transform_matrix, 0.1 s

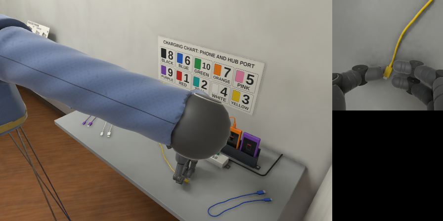R 582 -494 868, -7 -8 -99, 96 28 -9, 15, tips 0 -20 158, 15 18 160, -15 18 160. Base. Camera 35 -951 1661, 58 61 -54, 73 -69 1
matrix: -0.285 0.956 -0.073 0.582 0.957 0.279 -0.081 -0.494 -0.057 -0.093 -0.994 0.868; gripper: 0.015; thumb: 0.000 -0.020 0.158; index: 0.015 0.018 0.160; middle: -0.015 0.018 0.160
base: 0.000 0.000 0.000

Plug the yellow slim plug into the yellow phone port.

matrix: -0.260 0.963 -0.076 0.582 0.964 0.254 -0.078 -0.494 -0.056 -0.094 -0.994 0.868; thumb: 0.000 -0.019 0.159; index: 0.015 0.017 0.160
